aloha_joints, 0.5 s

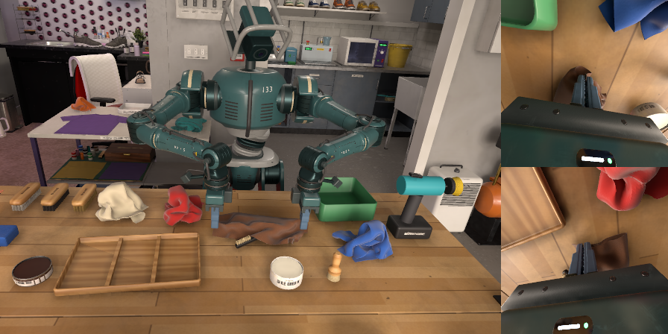R joints 82 23 -85 78 82 -90 -34, 528 -98 36, 0 -1 -100, -100 1 0, 2. L joints 84 33 -89 85 86 -87 -38, 517 160 33, -1 0 -100, 100 0 -1, 3. Torso joints 391. Base. Camera 1350 -55 604, -90 5 -43, 3 100 6
[1.468, 0.584, -1.561, 1.488, 1.496, -1.523, -0.666, 0.03, 1.432, 0.397, -1.492, 1.367, 1.433, -1.579, -0.597, 0.02, 0.391, 0.000, 0.000, 0.000]

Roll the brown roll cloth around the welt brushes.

[1.468, 0.584, -1.561, 1.488, 1.496, -1.523, -0.667, 0.00, 1.444, 0.399, -1.482, 1.381, 1.443, -1.598, -0.586, 0.00, 0.391, 0.000, 0.000, 0.000]
